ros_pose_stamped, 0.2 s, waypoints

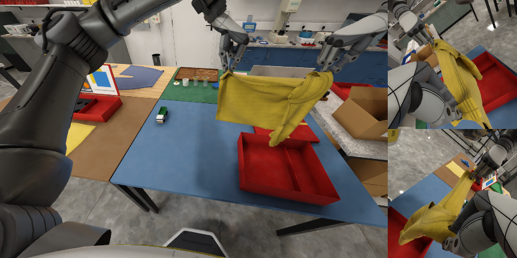R 605 -341 452, 1 1 -100, -4 100 1, 0, tips 17 39 135, 18 57 136, 7 49 67, -11 46 60. L 604 -42 450, -1 0 -100, -1 100 0, 0, tips 17 -42 135, 18 -58 136, 7 -48 68, -11 -46 60. Base. Head 9 46. Camera 137 9 626, 69 10 -72, 15 -99 0
right_pose: {position: {x: 0.6050, y: -0.3408, z: 0.4520}, orientation: {x: -0.020, y: 1.000, z: 0.005, w: 0.003}}
right_gripper: {position: 0.0000}
right_thumb: {thumb_x: 0.0166, thumb_y: 0.0394, thumb_z: 0.1350}
right_index: {index_x: 0.0180, index_y: 0.0573, index_z: 0.1362}
right_middle: {middle_x: 0.0070, middle_y: 0.0487, middle_z: 0.0673}
right_ring: {ring_x: -0.0108, ring_y: 0.0462, ring_z: 0.0602}
left_pose: {position: {x: 0.6039, y: -0.0417, z: 0.4497}, orientation: {x: 0.005, y: -1.000, z: 0.000, w: 0.003}}
left_gripper: {position: 0.0000}
left_thumb: {thumb_x: 0.0170, thumb_y: -0.0415, thumb_z: 0.1352}
left_index: {index_x: 0.0176, index_y: -0.0577, index_z: 0.1362}
left_middle: {middle_x: 0.0069, middle_y: -0.0484, middle_z: 0.0678}
left_ring: {ring_x: -0.0108, ring_y: -0.0464, ring_z: 0.0600}
base: {forward: 0.0000, left: 0.0000, turn_left: 0.000}
head: {pan: 0.149, tilt: 0.799}

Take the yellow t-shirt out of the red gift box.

right_pose: {position: {x: 0.5997, y: -0.3257, z: 0.4529}, orientation: {x: -0.048, y: 0.999, z: 0.003, w: 0.003}}
right_thumb: {thumb_x: 0.0205, thumb_y: 0.0719, thumb_z: 0.1201}
right_index: {index_x: 0.0237, index_y: 0.0248, index_z: 0.1200}
right_middle: {middle_x: 0.0070, middle_y: 0.0479, middle_z: 0.0679}
right_ring: {ring_x: -0.0107, ring_y: 0.0454, ring_z: 0.0608}
left_pose: {position: {x: 0.6013, y: -0.0302, z: 0.4498}, orientation: {x: 0.005, y: -1.000, z: 0.000, w: 0.008}}
left_thumb: {thumb_x: 0.0209, thumb_y: -0.0744, thumb_z: 0.1203}
left_index: {index_x: 0.0242, index_y: -0.0250, index_z: 0.1196}
left_middle: {middle_x: 0.0069, middle_y: -0.0476, middle_z: 0.0684}
left_ring: {ring_x: -0.0108, ring_y: -0.0464, ring_z: 0.0599}
head: {pan: 0.148, tilt: 0.799}
